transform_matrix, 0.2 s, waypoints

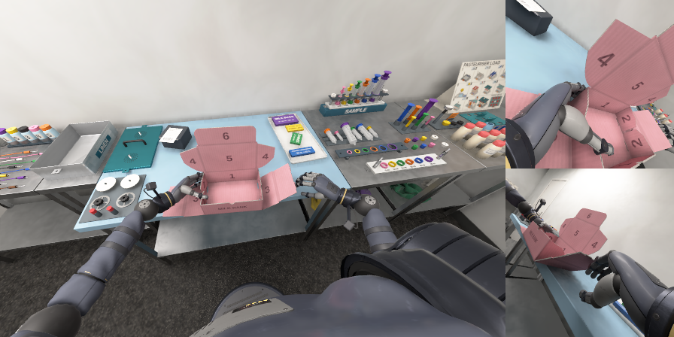R 413 -331 924, 57 45 -69, 54 43 73, 33, tips 15 22 124, 21 71 125, 4 71 126, -12 71 121, -28 74 109. L 557 21 921, -21 -95 -21, -98 19 12, 96, tips 25 20 120, 21 -114 120, 4 -111 123, -13 -115 117, -28 -106 101. Base. Head -19 50. Camera 123 -26 1492, 61 -21 -76, -33 -94 0
right matrix: -0.621 0.538 0.569 0.413 0.784 0.427 0.451 -0.331 0.000 0.726 -0.687 0.924; gripper: 0.033; thumb: 0.015 0.022 0.124; index: 0.021 0.071 0.125; middle: 0.004 0.071 0.126; ring: -0.012 0.071 0.121; little: -0.028 0.074 0.109
left matrix: 0.073 -0.976 -0.207 0.557 -0.234 0.185 -0.955 0.021 0.970 0.119 -0.214 0.921; gripper: 0.096; thumb: 0.025 0.020 0.120; index: 0.021 -0.114 0.120; middle: 0.004 -0.111 0.123; ring: -0.013 -0.115 0.117; little: -0.028 -0.106 0.101
base: 0.000 0.000 0.000
head: -0.335 0.866

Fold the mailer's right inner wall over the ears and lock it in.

right matrix: -0.608 0.575 0.548 0.423 0.794 0.435 0.425 -0.305 0.006 0.693 -0.721 0.915; index: 0.021 0.070 0.126; ring: -0.013 0.071 0.121; little: -0.028 0.073 0.109
left matrix: 0.076 -0.975 -0.210 0.555 -0.235 0.187 -0.954 0.021 0.969 0.122 -0.215 0.918; thumb: 0.016 0.018 0.120; index: 0.021 -0.113 0.120; middle: 0.004 -0.110 0.123; ring: -0.012 -0.115 0.118; little: -0.028 -0.105 0.101
head: -0.333 0.866
